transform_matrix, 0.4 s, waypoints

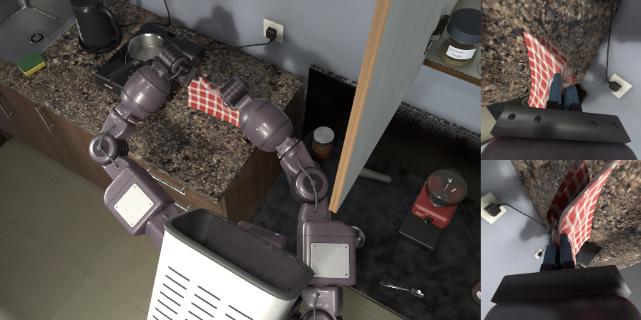R 752 340 1126, 51 35 -78, -83 -4 -56, 4. L 756 513 1115, 47 0 -88, 88 2 47, 5. Camera -91 -282 2383, 43 32 -85, 54 -84 -5
right matrix: 0.230 -0.827 0.513 0.752 -0.937 -0.045 0.348 0.340 -0.265 -0.561 -0.785 1.126; gripper: 0.004
left matrix: -0.020 0.883 0.470 0.756 1.000 0.021 0.005 0.513 -0.005 0.470 -0.883 1.115; gripper: 0.005

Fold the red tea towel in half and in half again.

right matrix: 0.239 -0.806 0.541 0.758 -0.938 -0.048 0.343 0.340 -0.250 -0.589 -0.768 1.120; gripper: 0.003
left matrix: -0.020 0.866 0.500 0.762 1.000 0.019 0.007 0.512 -0.004 0.500 -0.866 1.110; gripper: 0.006
